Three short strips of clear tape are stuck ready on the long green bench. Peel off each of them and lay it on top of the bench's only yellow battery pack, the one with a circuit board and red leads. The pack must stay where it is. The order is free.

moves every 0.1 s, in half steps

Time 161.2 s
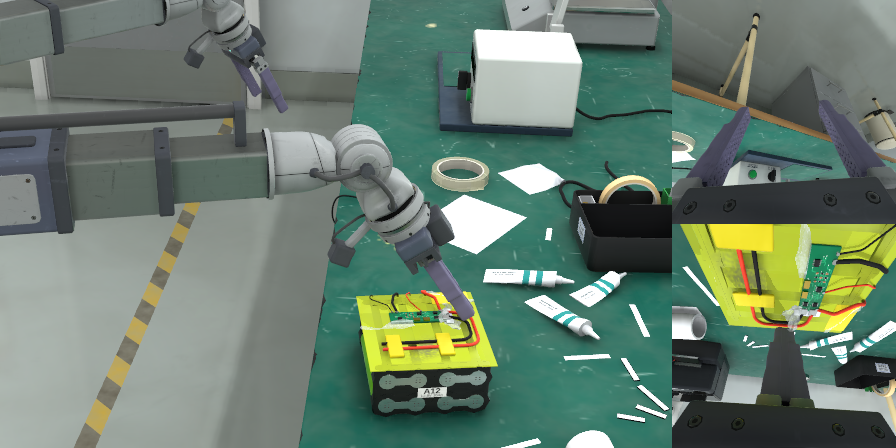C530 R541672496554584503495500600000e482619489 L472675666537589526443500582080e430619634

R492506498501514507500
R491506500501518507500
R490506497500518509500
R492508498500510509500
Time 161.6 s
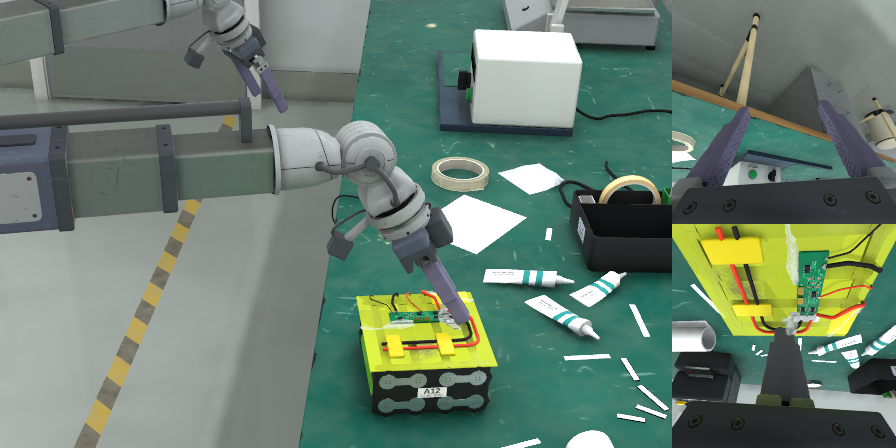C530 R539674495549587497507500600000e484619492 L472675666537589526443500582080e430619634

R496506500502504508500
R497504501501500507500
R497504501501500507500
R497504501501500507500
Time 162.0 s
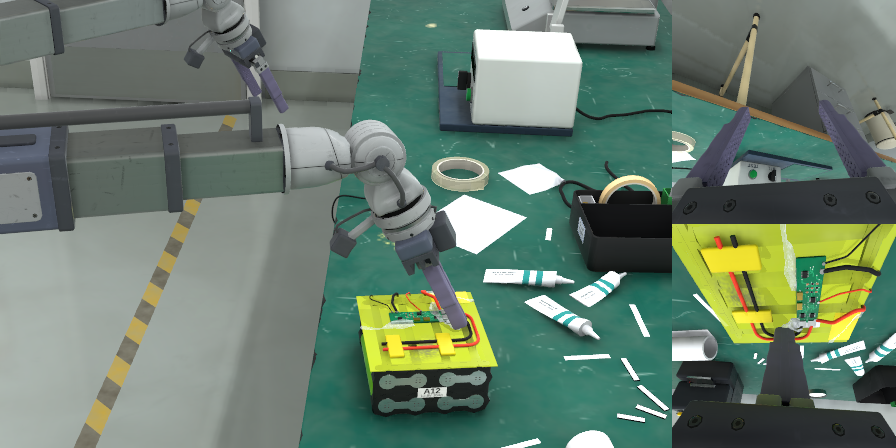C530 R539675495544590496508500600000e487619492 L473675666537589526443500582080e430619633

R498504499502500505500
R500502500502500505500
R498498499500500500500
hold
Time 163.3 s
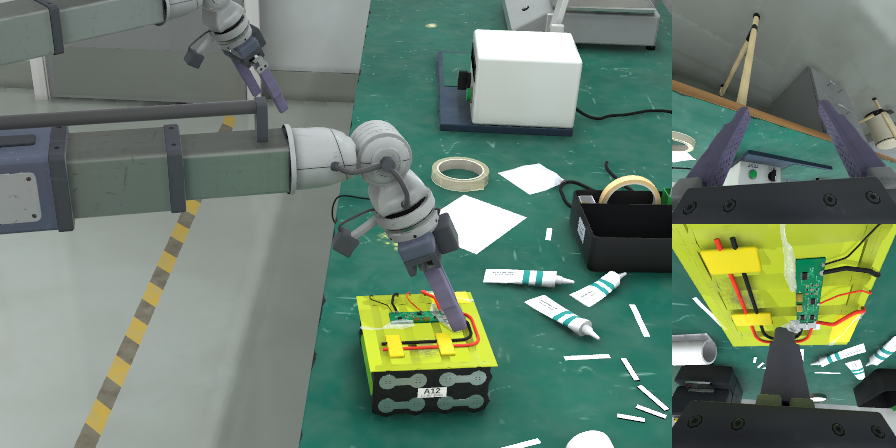C530 R539676495542591497508500600000e488619492 L472675666537589526443500582080e430619634

R494496499498496499500
R488496500501492498500
R484496500501488498500
R483496502500484500500
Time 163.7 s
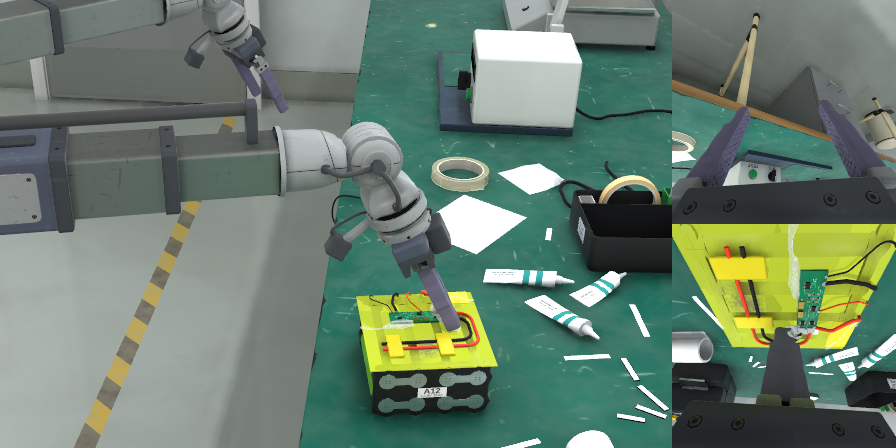C530 R536676495543590500501500600000e485619491 L473675666537589526443500582080e430619634

R483498502500482500500
R481498501500486500500
R480498498500490500500
R480498498
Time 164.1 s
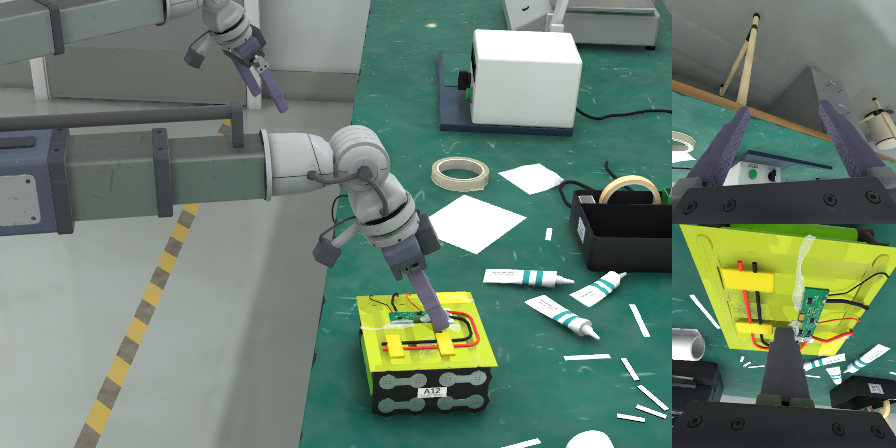C530 R533676495543590504492500600000e482619489 L473675666537589526443500582080e430619634

R478498499
R479498500
R482498499
R482498499
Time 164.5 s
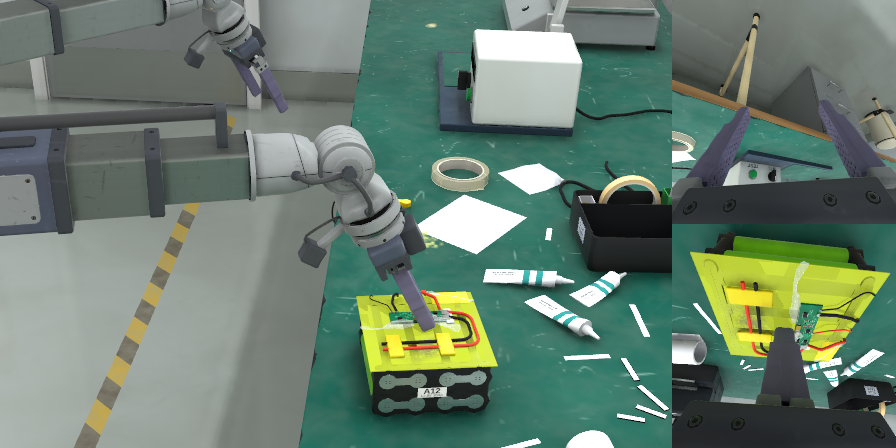C530 R529676495543590504491500600000e478619488 L472675666537589526443500582080e430619634

R481496496
R483492497501500494500
R489486499501500487500
R494476499500500479500
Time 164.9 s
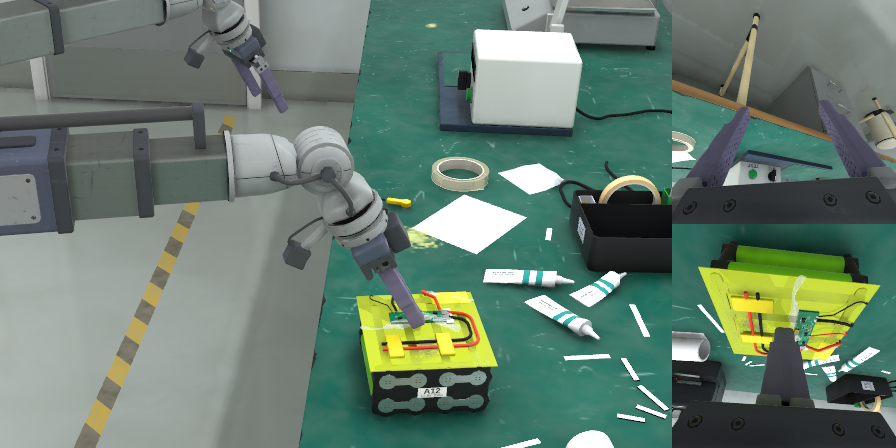C530 R526674495549587504491500600000e472619488 L472675666537589526443500582080e430619634

R495468497501500473500
R492464498504500472500
R488466500502500476500
R491478500502500485500
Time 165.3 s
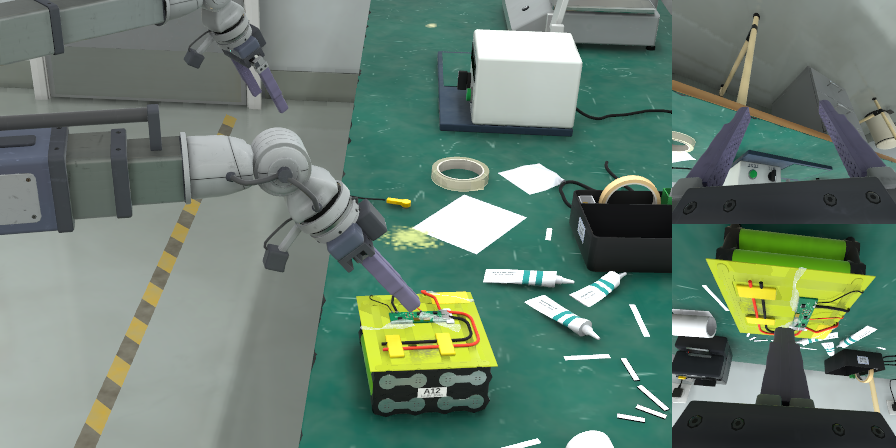C530 R524667494564577505491500600000e461619486 L472675666537589526443500582080e430619634

hold
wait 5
R498498499
hold
hold
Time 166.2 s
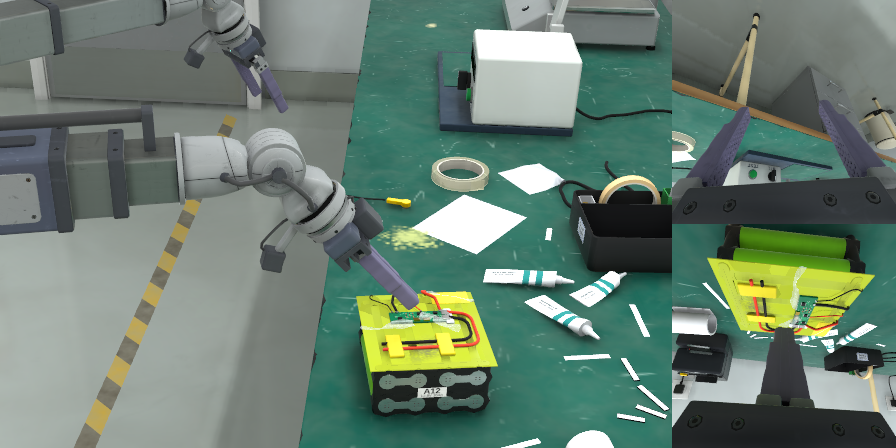C530 R524667494565576506491500600000e459619486 L472675666537589526443500582080e430619634

R510500503499500502500
R522504510498498503500
R533510519500498509500
R537516523499500513500
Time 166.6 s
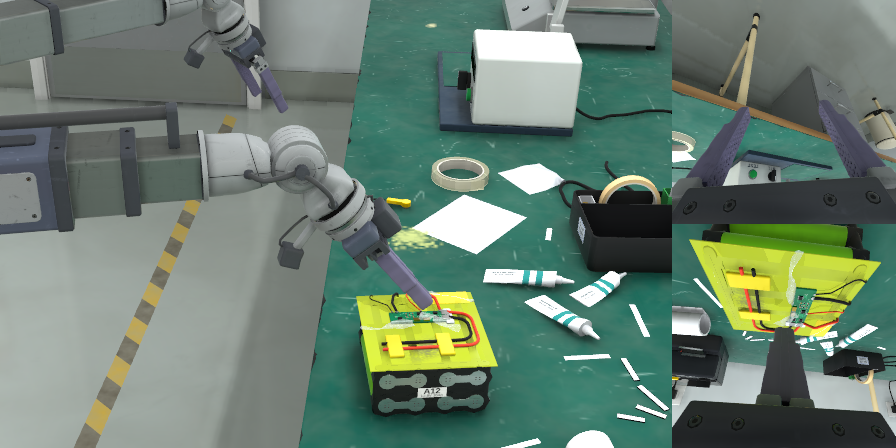C530 R530669497561579506491500600000e465619488 L472675666537589526443500582080e430619633

R527516517498500515500
R511512509498500512500
R502506504
hold
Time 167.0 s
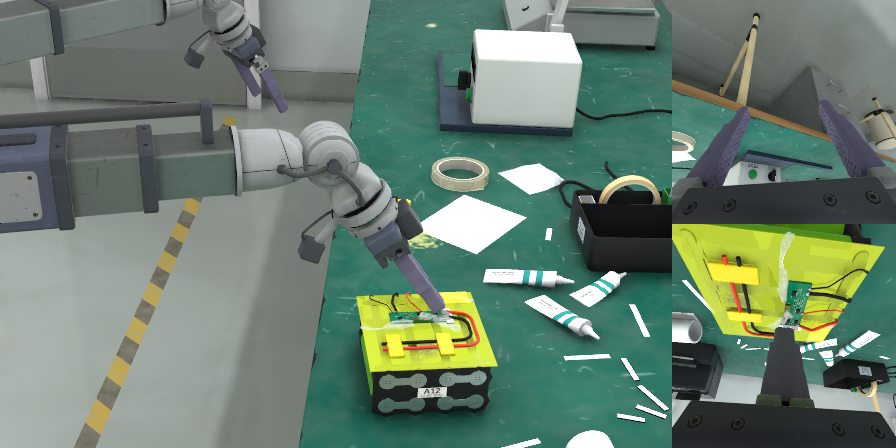C530 R533671499555583505491501600000e473619491 L472675666537589526443500582080e430619634

R498498499
hold
R498498499
R498502499501500503500
R496506500502500505500
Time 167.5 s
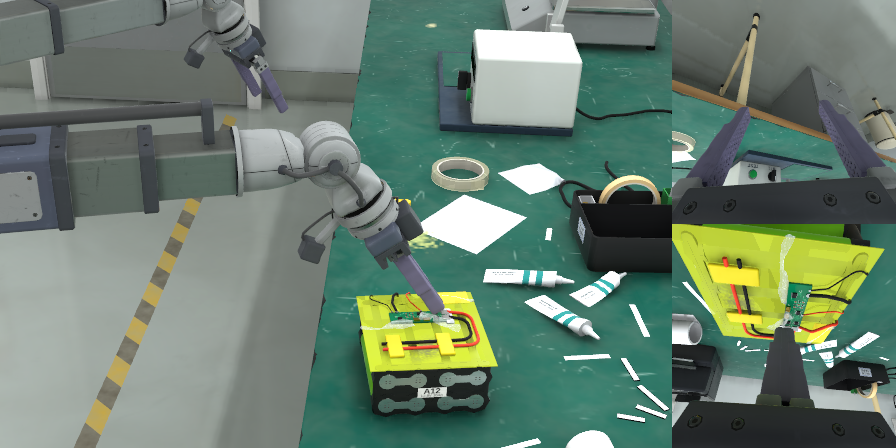C530 R532672499554584505491500600000e474619491 L472675666537589526443500582080e430619634

R496506500501500507500
R496506500501500507500
R496506500501500507500
R496504500499500506500
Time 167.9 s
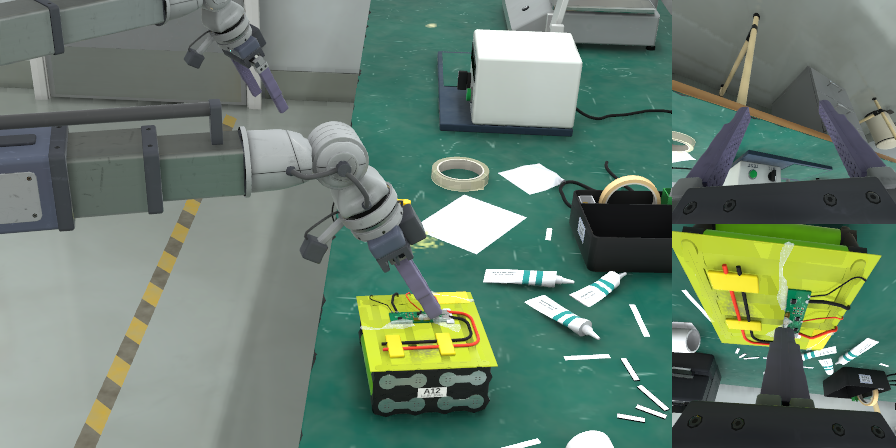C530 R531674499549587505491499600000e476619491 L472675666537589526443500582080e430619634

R497504501499500506500
R497504501499500506500
R498504499499500506500
R498504499499500506500
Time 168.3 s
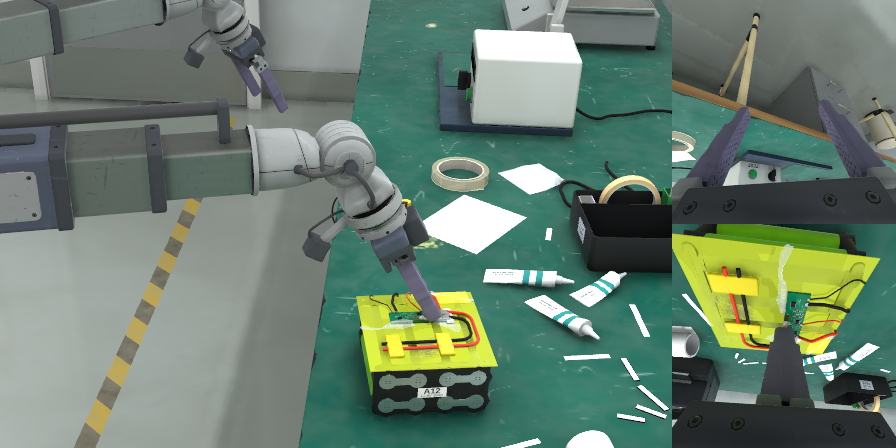C530 R531675499546589504491500600000e478619491 L472675666537589526443500582080e430619634

R500498500501500498500
hold
hold
hold
hold
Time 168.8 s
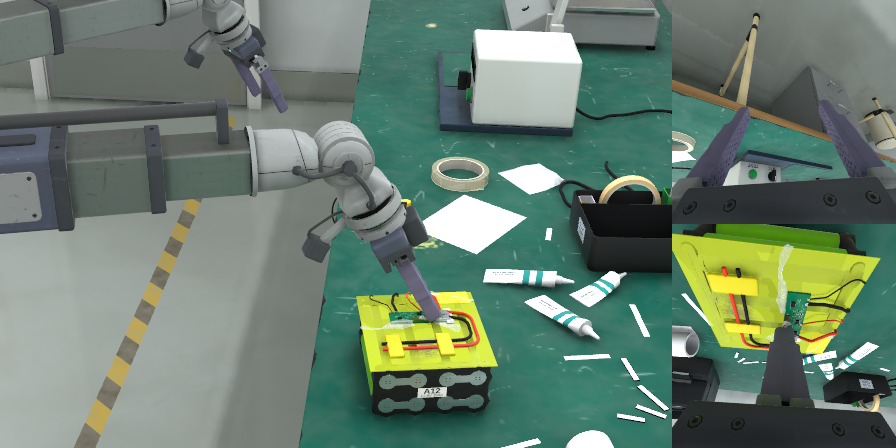C530 R531674499546588505491500600000e478619491 L472675666537589526443500582080e430619634

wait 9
R497496501
R496496500499502497500
R491496500
R487496499
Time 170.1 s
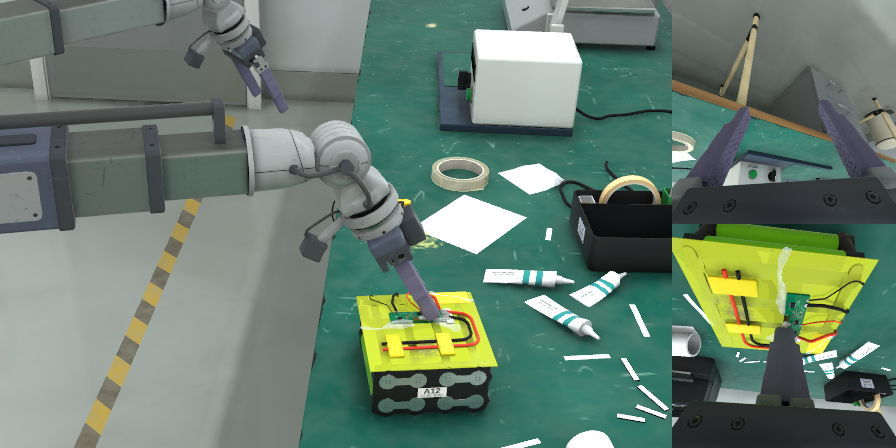C530 R531674499547588504492500600000e476619491 L473675666537589526443500582080e430619634

R485498498
R485496498
R488492500500500496500
R489486499501500489500
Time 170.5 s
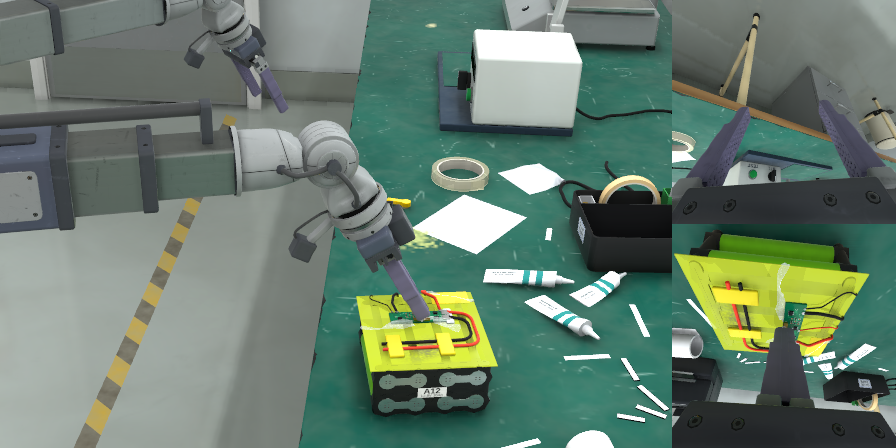C530 R528674499549587504492500600000e473619491 L473675666537589526443500582080e430619634

R488478498501500482500
R486470497502500476500
R484466496502500476500
R481468494501500478500
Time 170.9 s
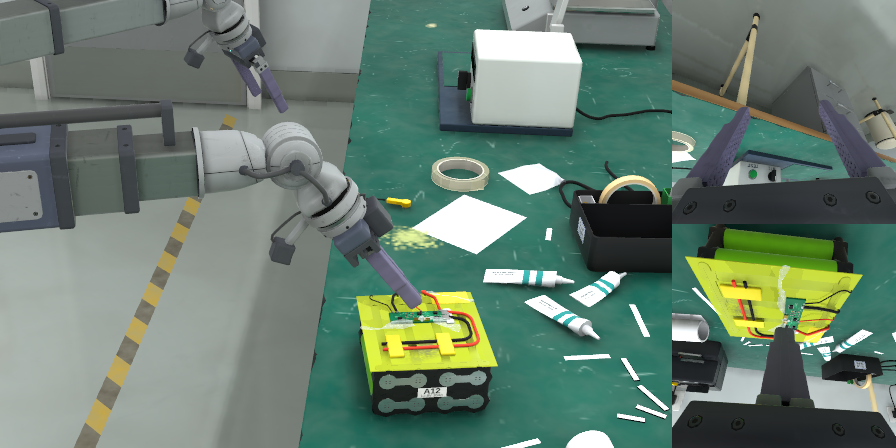C530 R525668498561579505492500600000e462619489 L472675666537589526443500582080e430619634

R486480497501500487500
hold
hold
R500498500
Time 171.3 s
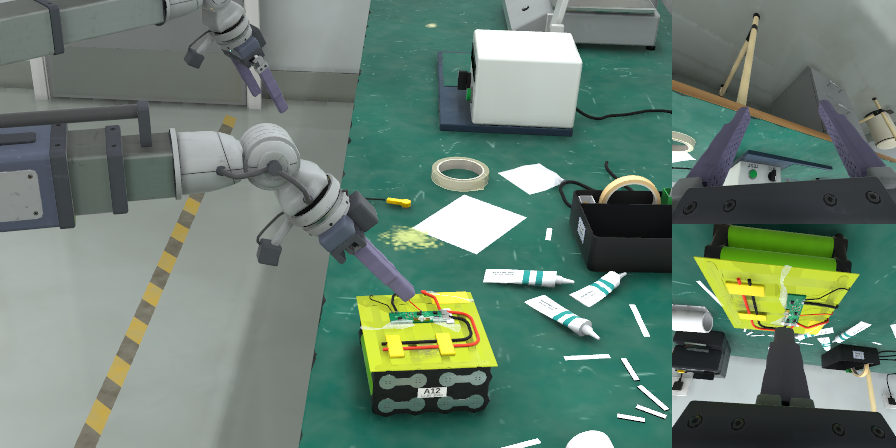C530 R523666497566575505492500600000e458619489 L472675666537589526443500582080e430619633

hold
R498496495500500500540
R499496486501502498540
R497494469501504498540
R496492447500508496540
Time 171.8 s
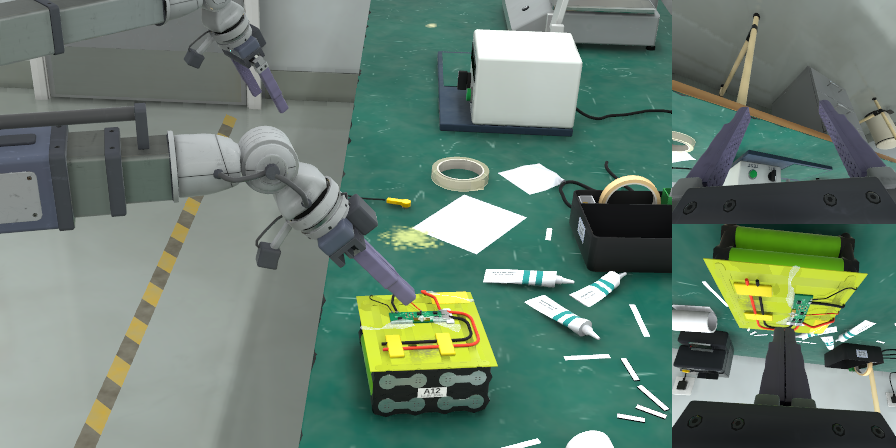C530 R523666494566575505493500600004e457619486 L472675666537589526443500582080e430619634

R493492432500510496540
R489492425500512496540
R487490421500514496540
R483490419498514495540
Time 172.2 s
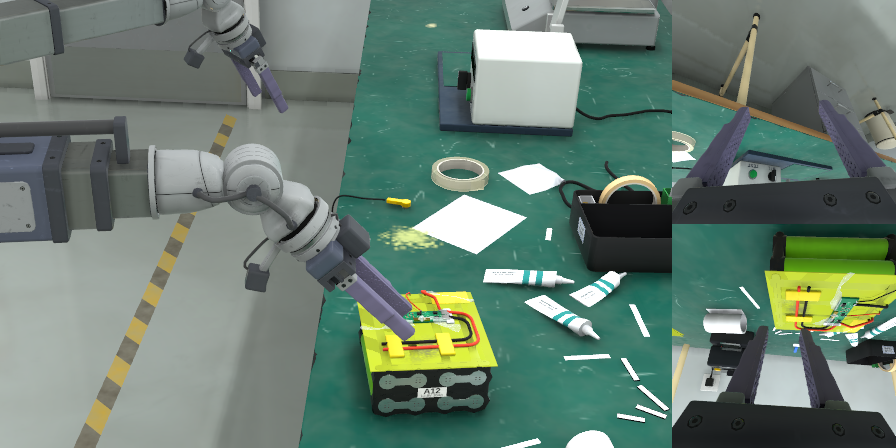C530 R521664478569572499502500600040e453619477 L472675666537589526443500582080e430619634

R483490421498514495540
R482490426498512495500
R484490443500510496500
R489494462499506497500
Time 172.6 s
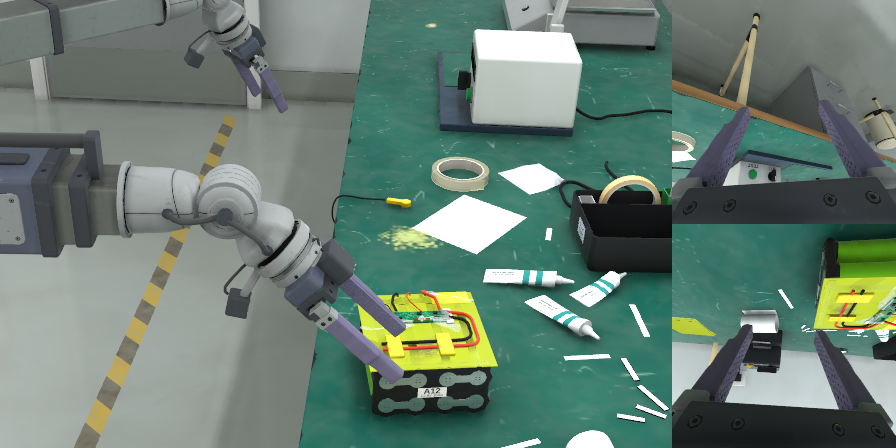C530 R518663463571570493510500599076e448619468 L472675666537589526443500582080e430619634

R493496480498504499500
hold
hold
hold
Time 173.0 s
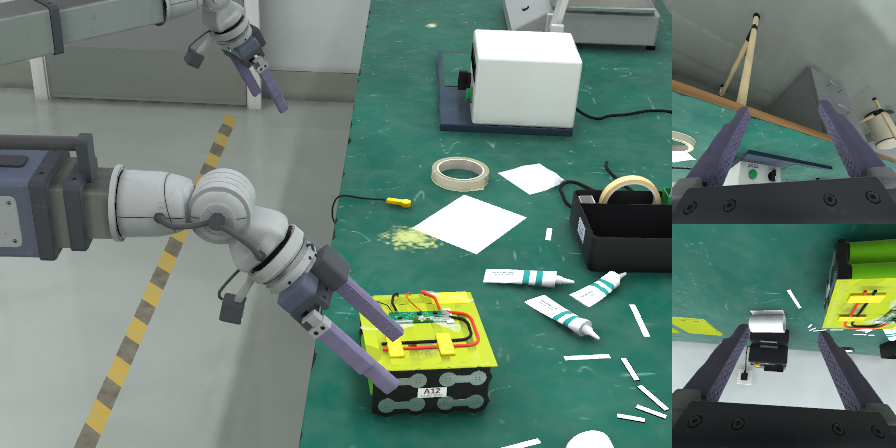C530 R517662460572569491512500599080e447619466 L472675666537589526443500582080e430619634

hold
hold
hold
hold
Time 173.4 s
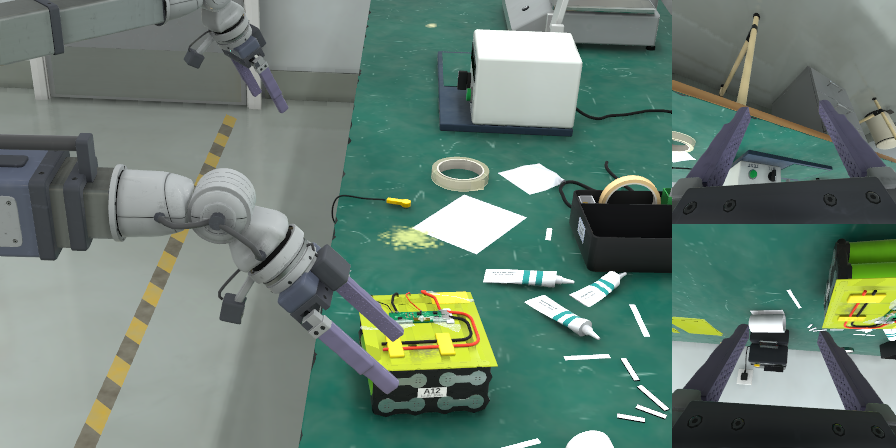C530 R517662460572569491512500599080e447619467 L472675666537589526443500582080e430619633

hold
hold
hold
hold
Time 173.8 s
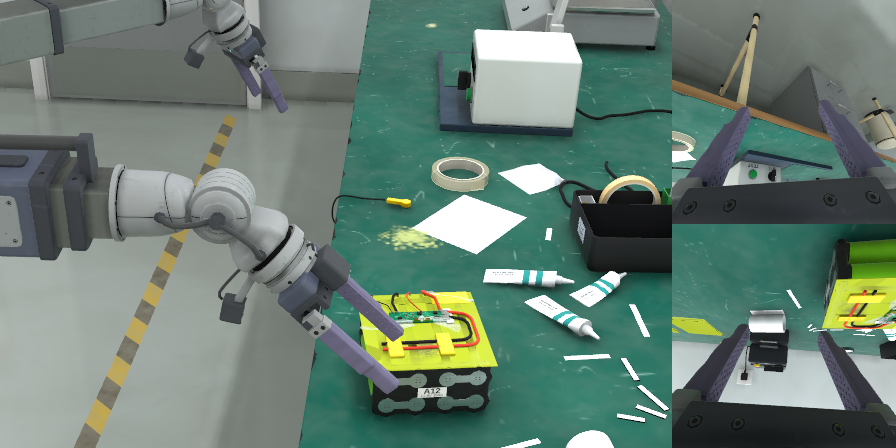C530 R517662460572569491512500599080e447619467 L472675666537589526443500582080e430619633

done
